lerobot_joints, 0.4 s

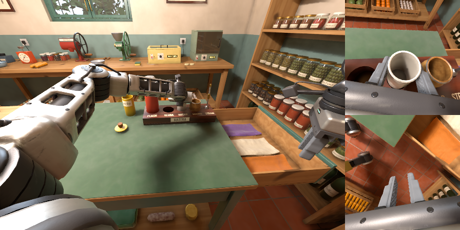R joints 114 24 -107 85 112 -87 -32, 481 -97 981, 0 -2 -100, 100 -2 0, 22. L joints 94 48 -111 80 42 -53 -99, 659 375 898, 71 33 -62, 42 -91 -1, 48. Torso joints 344. Base. Head 35 34. Camera 112 51 1235, 67 48 -57, 58 -81 0
{"right_j1.pos": 113.6, "right_j2.pos": 23.6, "right_j3.pos": -106.8, "right_j4.pos": 84.7, "right_j5.pos": 111.6, "right_j6.pos": -86.7, "right_j7.pos": -32.0, "right_grip.pos": 20, "left_j1.pos": 94.4, "left_j2.pos": 48.1, "left_j3.pos": -110.5, "left_j4.pos": 80.3, "left_j5.pos": 41.9, "left_j6.pos": -53.1, "left_j7.pos": -98.6, "left_grip.pos": 44, "t1.pos": 343.7, "forward.pos": 0.0, "left.pos": 0.0, "turn_left.pos": 0.0, "pan.pos": 35.5, "tilt.pos": 34.4}

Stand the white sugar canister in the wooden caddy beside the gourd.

{"right_j1.pos": 113.6, "right_j2.pos": 23.6, "right_j3.pos": -106.8, "right_j4.pos": 84.7, "right_j5.pos": 111.6, "right_j6.pos": -86.7, "right_j7.pos": -32.0, "right_grip.pos": 20, "left_j1.pos": 93.2, "left_j2.pos": 47.7, "left_j3.pos": -110.6, "left_j4.pos": 79.7, "left_j5.pos": 40.8, "left_j6.pos": -52.4, "left_j7.pos": -97.6, "left_grip.pos": 39, "t1.pos": 343.7, "forward.pos": 0.0, "left.pos": 0.0, "turn_left.pos": 0.0, "pan.pos": 35.5, "tilt.pos": 34.4}
